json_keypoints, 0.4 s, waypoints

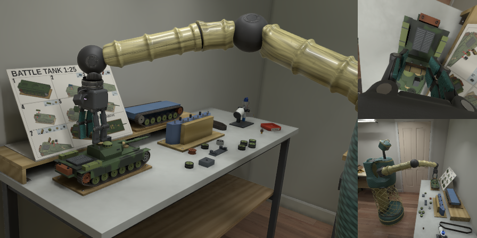R 912 22 150, -1 -1 -100, 100 -6 -1, 52. Camera 119 772 512, 52 -81 -26, -83 -55 7
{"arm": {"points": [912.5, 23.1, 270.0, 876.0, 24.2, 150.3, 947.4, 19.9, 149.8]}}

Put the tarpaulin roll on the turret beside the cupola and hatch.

{"arm": {"points": [912.0, 22.8, 258.0, 878.1, 24.8, 137.9, 946.8, 20.0, 138.1]}}
